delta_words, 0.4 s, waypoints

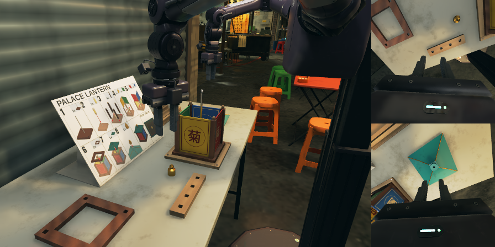R 129 265 1279, 0 100 -1, 68 1 73, 26. L -46 264 618, 0 100 0, 76 0 65, 34. Base. Camera 1295, 1 37 93, 100 -2 0

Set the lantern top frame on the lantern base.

R left 1 near 1 L left 1 down 1 near 1 B504564396
